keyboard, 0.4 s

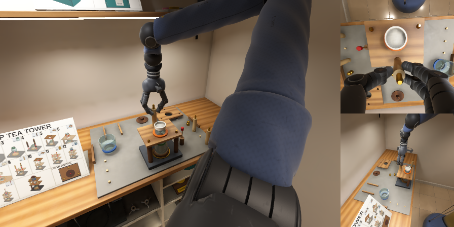R -82 411 686, -3 100 -1, -94 -3 -34, 17, tips 0 -20 176, 15 18 177, -15 20 178. Base. Head -62 32. Camera 1483, 0 53 85, 100 0 0

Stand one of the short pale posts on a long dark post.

> d1 r45 w1 z38 thumb 0 -22 1 index 0 21 1 middle 0 21 1
